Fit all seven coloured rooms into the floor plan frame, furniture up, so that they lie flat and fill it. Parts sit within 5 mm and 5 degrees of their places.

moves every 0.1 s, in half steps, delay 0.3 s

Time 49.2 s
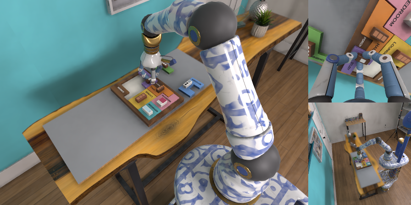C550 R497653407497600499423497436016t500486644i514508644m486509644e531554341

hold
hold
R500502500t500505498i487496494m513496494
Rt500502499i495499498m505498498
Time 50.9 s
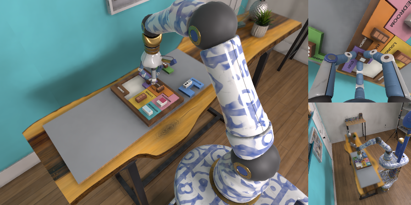C550 R498652407497600499423497436022t500482644i517510645m483510645e531554341

R527498571498530498500i504502502
R535500592498540498500t500497501m498501501
R539504603500546498500t500498501
R538508599502544498500
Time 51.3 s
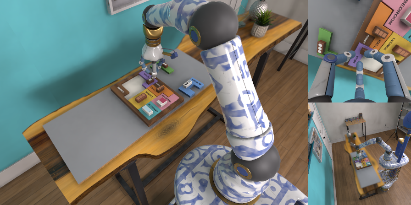C550 R499646412498600500419498441028t500479646i519511645m481511646e531555342

R533516578502534498500t500499500m499500500
R521520553500524498500
R508516527500512500500
R504510510502504500500
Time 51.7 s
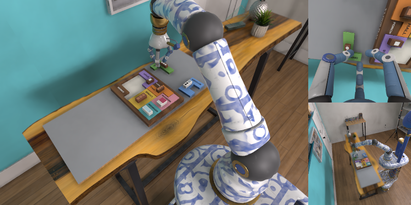C550 R507647433499600499405499469034t500475647i521512647m479512646e530568356

hold
hold
hold
R500510500
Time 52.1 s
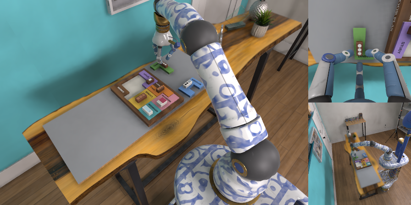C550 R510650440500600499402500481034t500475647i521513647m478512646e531575363

R500520500
R500524500
R498522500t500503500i498498500m502499500
R498516498t500502499i497498499m503499499
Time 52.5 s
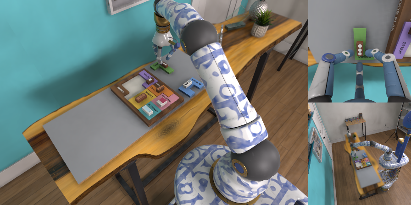C550 R510651440500600499402500480034t500475647i521513647m478512646e531575363

R500508500t500507497i491494496m509495496
R500502500t500500501i499500500m500500501
Rt500504499i494497498m505497498
R500500500t500509497i489494495m510494495
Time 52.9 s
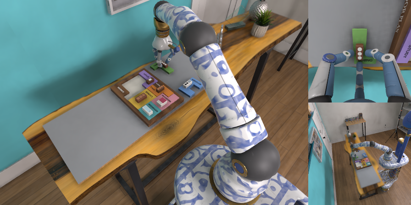C550 R510656440500600499402500480031t500477646i520511647m479512646e530576363

Rt500515494i483490491m517490491
Rt500512495i486491492m513493493
Rt500507497i492494496m506497498
R500498500
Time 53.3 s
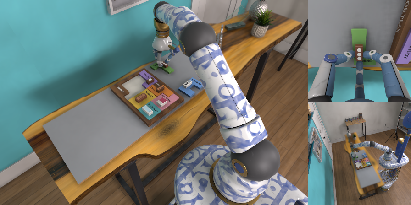C550 R510656440500600499402500480018t500481645i514509644m486508644e530576363

R500488500i493493496
R500476500
R502458498
R502448498
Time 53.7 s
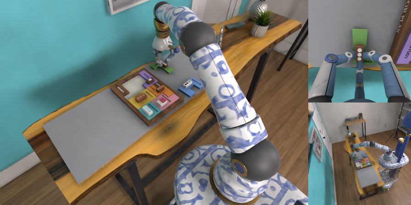C550 R510656440500600499402500480016t500482645i513509644m487508644e530576363

R500452500
R500462502t500508497i491492495m507496497
R500480500t500509496i489491493m509495495
Rt500511495i488490492m511494494
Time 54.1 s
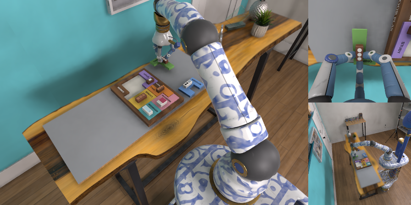C550 R510648440500600499402500480016t500482645i513508644m487508644e531574362

R500498500t500512494i487489491
hold
R500500498i487490492m510494494
R497500492500506502500
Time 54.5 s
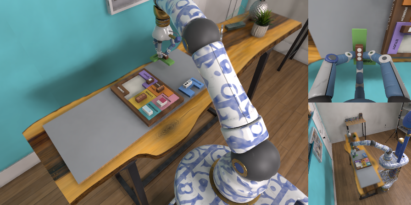C550 R510643440500600499402500480016t500482645i513508644m488507644e532573362

R492500485500516500500
R478498463500536500500
R462500437500560500500e465460445
R448498417500580498500
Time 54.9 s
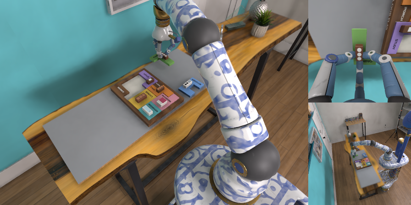C550 R510643439500600499402500482015t500482645i513508644m488507643e532573361

R441498406498594498500
R440498400498598498500
R442500400498600500500i488489491
R440500402498598500500
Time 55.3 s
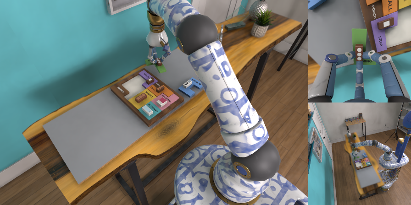C550 R502643427500600500403500523015t500482645i513508644m488507643e525565351

R445500409496590499500
R459504430496570499500e476492449
R472508454498548500500
R484520476498526500500
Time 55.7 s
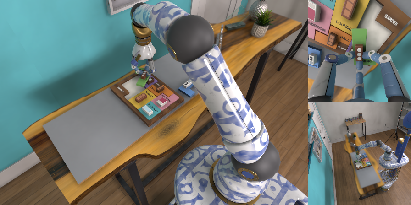C550 R489643406500600499444501583015t500482645i513508644m488507643e519558334

R494526491
R498522498500502500500t500508497i494492496m504497498
R500514502
hold
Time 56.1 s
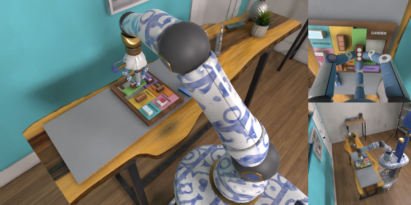C550 R482646395500600498479502598015t500482645i513507644m488507643e515557326

Ri493492495
hold
hold
R502500502498502498500
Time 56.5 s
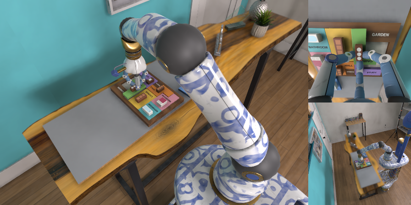C550 R482649395500600498480502598016t500481646i514507644m488507644e514558327

R502502502498506498500
R502502502
hold
R500502502
R500508502
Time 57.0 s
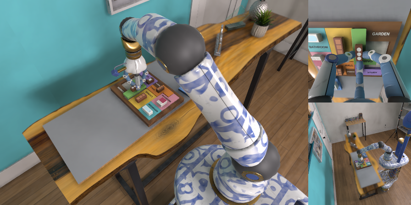C550 R482649395501600497482503598016t500481646i514507644m488507644e513558327

R500512500
R500512498t501509495m503498498
R500510500
R500508502
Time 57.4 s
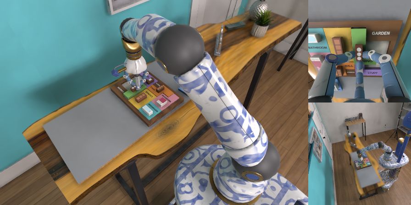C550 R483650395501600497483503598016t500481646i514507644m488507644e513558327

R500508502t501510495i490491494m504497498
R500508500t501512495i489490493m506496497
R500508500t501513494i487489492m508495496
Rt501513494
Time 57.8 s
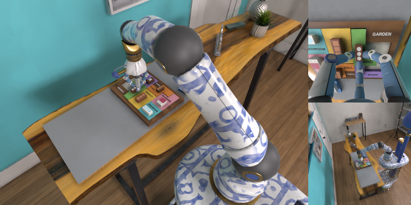C550 R482652395501600497483503598016t500482645i514507644m489507643e513559328

Rt501513494m507495497
Rt501513494
R500506500
R500498500
R500490500
R500484500
R500484500498500500500t501509496i491492495m500499500
R502490500495500509500t501509496
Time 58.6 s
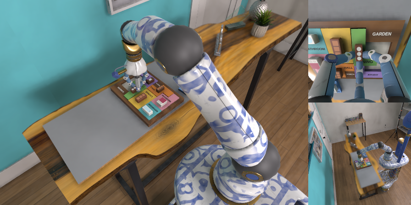C550 R483652395501600497483503598015t500482645i514507644m489506643e513559328

R504496501490502516500t501509496
Rt501509496
R502500502497500505500
R500500498
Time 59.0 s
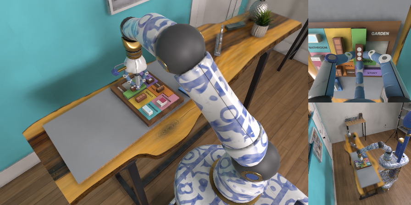C550 R482649395498600495483504598016t500482645i514507644m488507644e514558328

hold
hold
hold
R500500498508496497500
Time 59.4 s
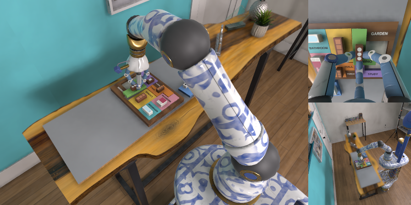C550 R483649395493599492483507598016t500482645i513508644m488507644e516557330

R500500498513492494500
Rt501509496i492490494m502499499
R500500500504498499500
R500506500
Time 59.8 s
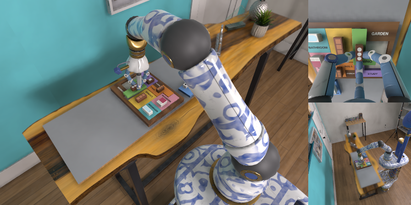C550 R483649395495600495481504598016t500482645i513508644m488507644e516557329

R500510498
R500512500
R500512502
R500510502
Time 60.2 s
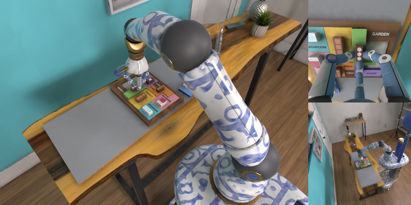C550 R483650395496600498479501598016t500482645i514507644m488507644e516556327

R500506500
R500504500
R500504500
hold
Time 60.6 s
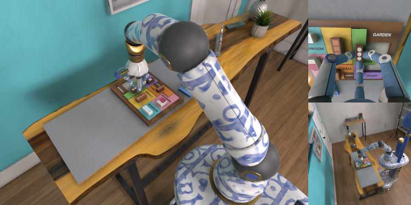C550 R483653395496600498479501598016t500482645i514507644m488507644e515557328

hold
hold
R500500500t500504498i496495497m501500499
Rt500501500i499500500m501500500
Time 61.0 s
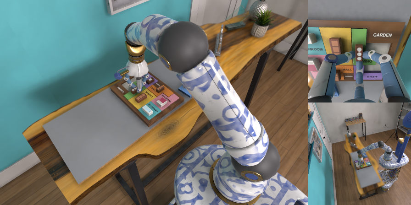C550 R483653395496600498479501598016t500482645i514507644m488507644e515557328

Rt500499500i501500500m499500500
Rt500498500i501500500m498501500
Rt500498500i502500500m497501500
Rm498501500
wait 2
R500496500
R500486500t500499500i503502500m497502501
R502474500t500499501i503502501m496503502
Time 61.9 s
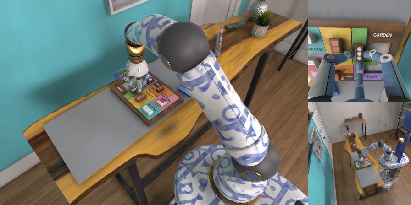C550 R483653395496600498479501598022t500479645i516509645m485508644e515557328

R502464500500502500500i503502501
R514466502500508500500t500497501i504503501m496503501
R537482502500520498500m496502501
R566494508500536498500e515486490
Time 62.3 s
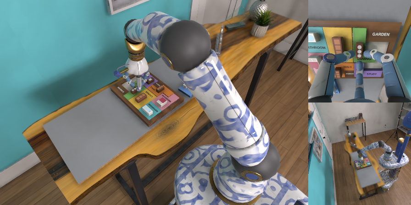C550 R483650395496600498480501598026t500478646i518510645m482510645e516556327

R595500511500552498500t500498500
R615500512499564496500m499501500
R626500515499568496500
R626502515499568496500
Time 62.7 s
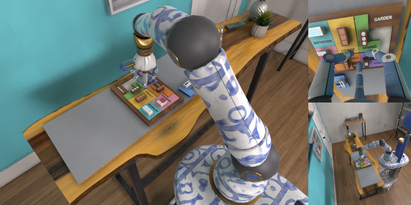C550 R493646396496600499500501600034t500475647i522512646m479512646e519553325

R622504515499566494500
R605510512499558496500
R578518508499544496500e497508517
R550518506499526496500
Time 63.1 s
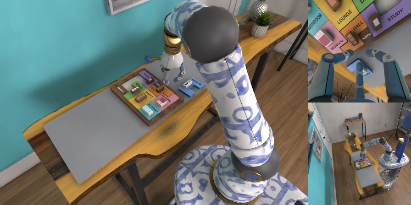C550 R520647399498600500548501588035t500474646i522513646m478513646e526549325

R521514503500512498500
R506508501
hold
hold
